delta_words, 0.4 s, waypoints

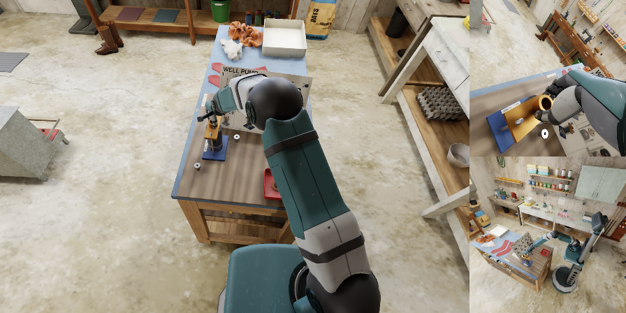R -93 726 663, -3 100 -1, -34 0 94, 32, tips 15 23 125, 22 70 125, 4 70 125. Base. Head 6 56. Camera 925, 0 83 56, 100 0 0

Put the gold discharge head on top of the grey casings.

R down 1 tipaway 0 close 15t503526493i498483495m500490497 B500500500 E500500
